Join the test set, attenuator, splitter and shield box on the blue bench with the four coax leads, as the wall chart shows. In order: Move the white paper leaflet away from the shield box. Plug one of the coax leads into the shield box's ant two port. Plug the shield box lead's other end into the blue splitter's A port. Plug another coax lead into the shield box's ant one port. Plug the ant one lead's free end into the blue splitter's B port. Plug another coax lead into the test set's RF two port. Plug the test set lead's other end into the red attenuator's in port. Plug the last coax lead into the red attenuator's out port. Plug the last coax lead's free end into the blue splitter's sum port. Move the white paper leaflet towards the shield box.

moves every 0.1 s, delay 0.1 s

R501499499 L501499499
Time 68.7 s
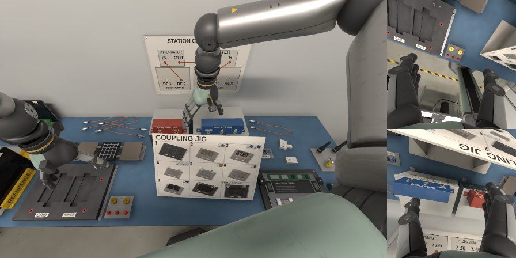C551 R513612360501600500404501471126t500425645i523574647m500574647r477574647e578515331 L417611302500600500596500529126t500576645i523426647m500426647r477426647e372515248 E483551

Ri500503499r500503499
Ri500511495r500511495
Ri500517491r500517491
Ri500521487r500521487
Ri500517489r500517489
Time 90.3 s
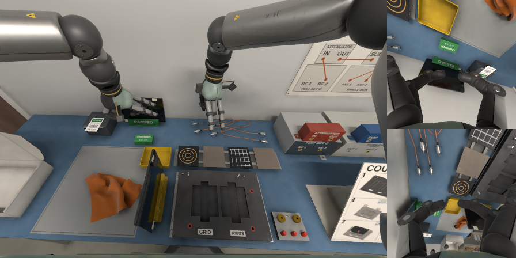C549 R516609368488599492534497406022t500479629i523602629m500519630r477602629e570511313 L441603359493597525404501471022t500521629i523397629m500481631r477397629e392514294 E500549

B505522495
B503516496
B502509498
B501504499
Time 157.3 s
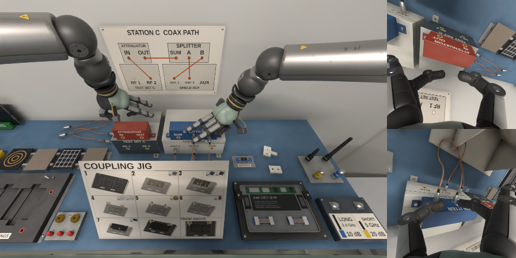C549 R519614345461591484427459446022t500479629i523598633m500519631r477601631e600521309 L437603358492597524404500471022t500521629i523399631m500481630r477398629e389516294 E500549

R496494520509466493500e446475511
R497495521511465495500e449479507
R497495522511465496500e459488505
R498495521511465498500e466497506
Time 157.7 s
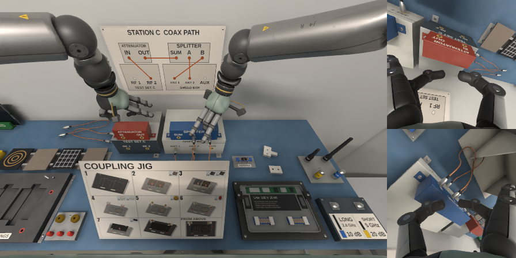C549 R518612353477595481456472414022t500479629i523598633m500519631r477601631e584513311 L437603358492597525404500471022t500521629i523399631m500481630r477398629e389516293 E500549

R498495520511466499500e473499505
R498496519511467500500e481502504
R499496517511469501500e487501502
R499497514509474502500e491502502 L501499498
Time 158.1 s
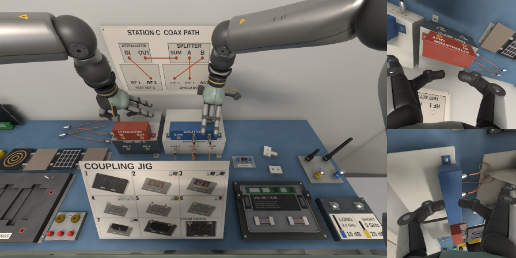C549 R517610363487598487504488401022t500479629i523598633m500519631r477601631e572512313 L437603358492597525404500471022t500521629i523399631m500481630r477398629e389516293 E500549

R500497511506481502500e494503502
R501498505503490501500e497504502
R501499501
R501499499501500500500
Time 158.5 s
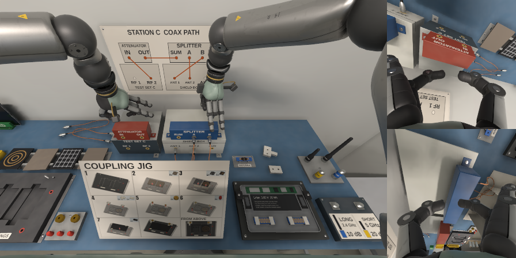C549 R516609368488599492533497406022t500479629i523598633m500519631r477601631e570512313 L437603358492597525404500471022t500521629i523399631m500481630r477398629e389516293 E500549

hold
hold
hold
hold
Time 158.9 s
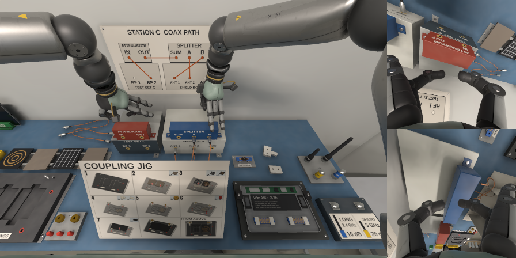C549 R516609368488599493533497406022t500479629i523598633m500519631r477601631e571512313 L437603358492597525404500471022t500521629i523399631m500481630r477398629e389516293 E500549

B500501500
B500505500
B500511500
B500517500
B500523500
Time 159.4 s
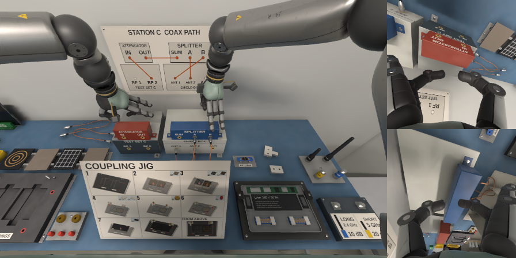C549 R516609368488599493533498406022t500479629i523598633m500519631r477601631e570512313 L437603358492597525404499471022t500521629i523399631m500481630r477398629e388516293 E500549

B500528500
B500533499
B501539499
B501544500
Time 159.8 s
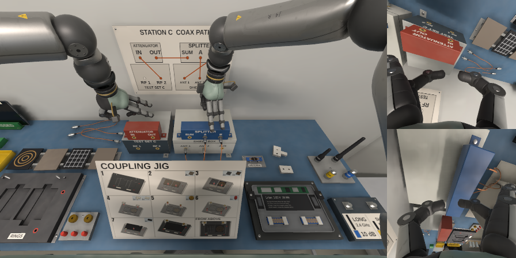C549 R516609368488599493533498406022t500479629i523598633m500519631r477601631e568512313 L437603358492597525404500471022t500521629i523399631m500481630r477398629e386516293 E500549

B500547500
B500552500
B501556499
B501559499
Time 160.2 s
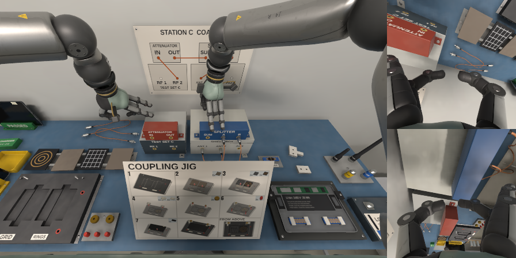C549 R516609368488599493533497406022t500479629i523598633m500519631r477601631e570512313 L437603358492597524404499471022t500521629i523399631m500481630r477398629e389516293 E500549

B500562500
B500564500
B501567500
B501569499
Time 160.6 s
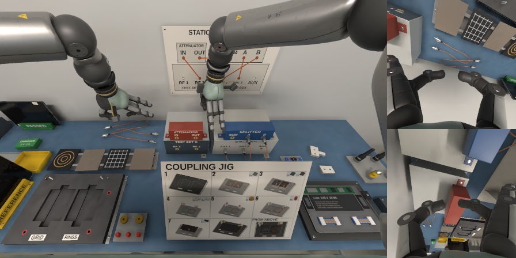C549 R516609368488599493533497406022t500479629i523598633m500519631r477601631e570512313 L437603358492597524404500471022t500521629i523399631m500481630r477398629e389516293 E500549

B500569499
B500570500
B501571500
B501570499
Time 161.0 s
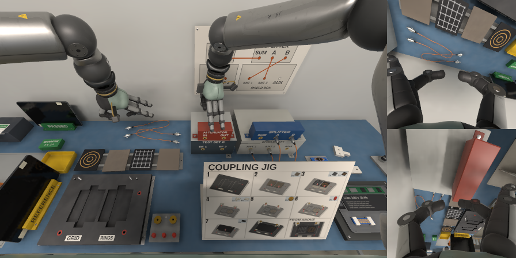C549 R516609368488599493533497406022t500479629i523598633m500519631r477601631e570512313 L437603358492597524404500471022t500521629i523399631m500481630r477398629e389516293 E500549

B500569499
B500568500
B501566500
B501564499
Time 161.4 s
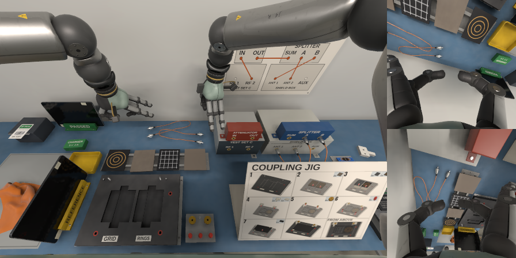C549 R516609368488599493533497406022t500479629i523598633m500519631r477601631e567512313 L437603358492597525404500471022t500521629i523399631m500481630r477398629e385516293 E500549

B500560499
B500558500
B501553500
B501551500
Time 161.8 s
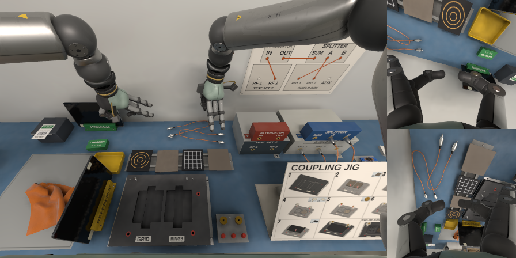C549 R517609368488599493533497406022t500479629i523598633m500519631r477601631e571512313 L438603358493597525404500471022t500521629i523399631m500481630r477398629e390516293 E500549

B500546499
R501500499 B500541499
B500536500
B500531500
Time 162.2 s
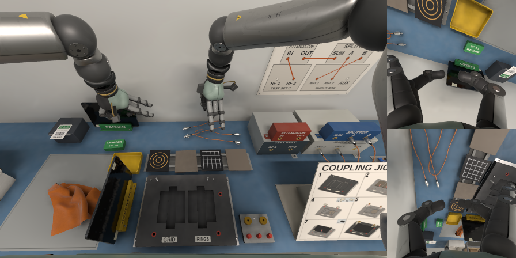C549 R517609368488599493533497406022t500479629i523598633m500519631r477601631e570512313 L438603358493597525404500471022t500521629i523399631m500481630r477398629e388516293 E500549

B500525500
B500520500
B500514500
B500509500
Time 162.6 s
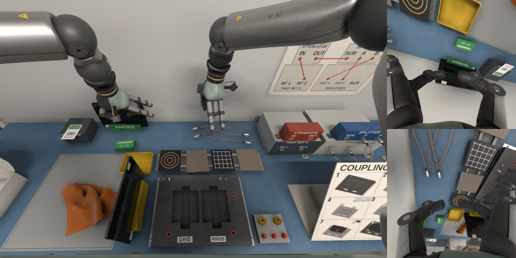C549 R517609368488599493533497406022t500479629i523598633m500519631r477601631e572512313 L438603358493597525404500471022t500521629i523399631m500481630r477398629e390516293 E500549

hold
hold
R502502499
R500515504500497500500
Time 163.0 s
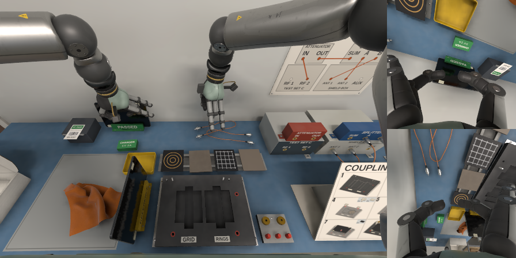C549 R517609368488599493533497406022t500479629i523598633m500519631r477601631e571512313 L438603358492597525404500471022t500521629i523399631m500481630r477398629e390516293 E500549

R497530509500494500500e488527514
R496542512500491500500e485536516
R498547514500491500500e483542516
R499548515501490500500e481545514
